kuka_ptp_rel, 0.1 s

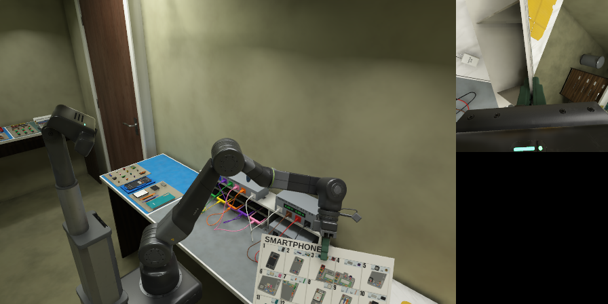R joints 39 43 60 -27 88 25, 400 -479 307, -42 -24 -88, -76 -44 48, 3. Torso joints 480. Base. Camera -323 -737 1013, 65 63 -43, 70 -71 1

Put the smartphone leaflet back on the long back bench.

PTP_REL {A1 0.07, A2 0.18, A3 -0.66, A4 1.51, A5 2.64, A6 4.10}
GRIP(3.4)
